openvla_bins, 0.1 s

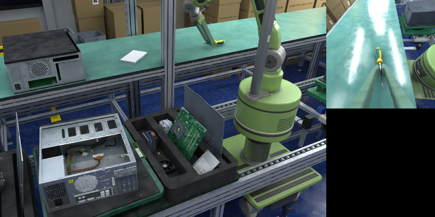R 303 -440 1946, 47 51 72, 58 43 -69, 4. Camera 1846, 0 -85 -53

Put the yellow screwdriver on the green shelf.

128 132 130 128 128 128 0
